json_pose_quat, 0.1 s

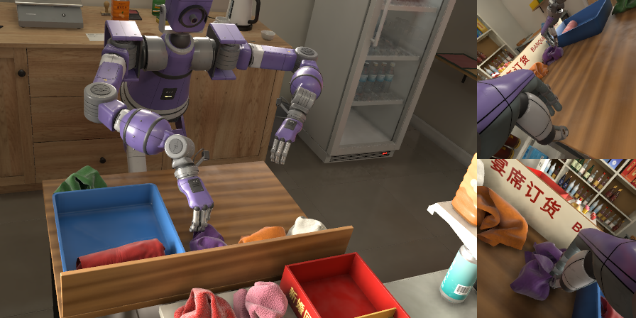R 734 -100 62, 17 2 -98, 97 16 17, 0, tips 12 41 125, 18 51 126, 4 46 125, -13 47 122. L 475 258 88, 13 -13 -98, -69 70 -18, 26, tips 15 -26 124, 21 -68 125, 4 -67 125, -13 -68 122. Base. Camera 1686 -533 927, -75 40 -52, 38 91 16
{"right": {"position": [0.734, -0.100, 0.062], "rotation": [0.058, 0.644, 0.760, 0.065], "gripper": 0.000, "thumb": [0.012, 0.041, 0.125], "index": [0.018, 0.051, 0.126], "middle": [0.004, 0.046, 0.125], "ring": [-0.013, 0.047, 0.122]}, "left": {"position": [0.475, 0.258, 0.088], "rotation": [0.034, -0.379, 0.921, -0.082], "gripper": 0.026, "thumb": [0.015, -0.026, 0.124], "index": [0.021, -0.068, 0.125], "middle": [0.004, -0.067, 0.125], "ring": [-0.013, -0.068, 0.122]}, "base": [0.000, 0.000, 0.000]}

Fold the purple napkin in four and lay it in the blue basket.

{"right": {"position": [0.725, -0.097, 0.091], "rotation": [0.057, 0.644, 0.761, 0.064], "thumb": [0.017, 0.064, 0.116], "index": [0.019, 0.036, 0.119], "middle": [0.005, 0.041, 0.122], "ring": [-0.013, 0.048, 0.122]}}
